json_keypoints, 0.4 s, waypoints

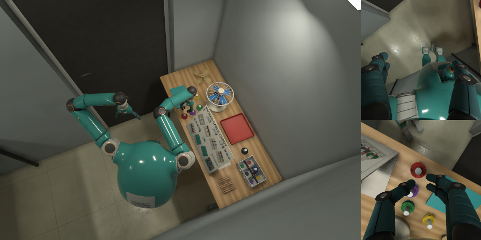R 513 -170 98, -15 12 -98, 47 88 4, 22, tips 0 -20 145, 12 19 147, -12 19 147. L 277 180 348, -1 0 -100, 0 -100 0, 126, tips 0 75 145, 12 -74 147, -12 -74 147. Base. Camera -266 -241 1681, 40 6 -92, 17 -99 1
{"right": {"points": [531.1, -184.9, 215.9, 503.1, -188.6, 97.5, 522.7, -152.1, 99.0], "thumb": [0.0, -19.8, 145.0], "index": [11.5, 18.8, 146.6], "middle": [-11.5, 18.8, 146.8]}, "left": {"points": [277.5, 180.2, 467.8, 276.8, 106.6, 348.1, 276.7, 252.7, 347.5], "thumb": [0.0, 75.1, 145.4], "index": [11.5, -74.1, 146.5], "middle": [-11.5, -74.1, 146.5]}, "base": [0.0, 0.0, 0.000]}

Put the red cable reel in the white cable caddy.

{"right": {"points": [516.9, -185.9, 185.3, 487.8, -191.3, 66.8, 509.3, -151.3, 68.5], "thumb": [0.0, -21.8, 146.1], "index": [11.5, 20.8, 146.6], "middle": [-11.5, 20.8, 146.8]}, "base": [0.2, 0.1, 0.000]}
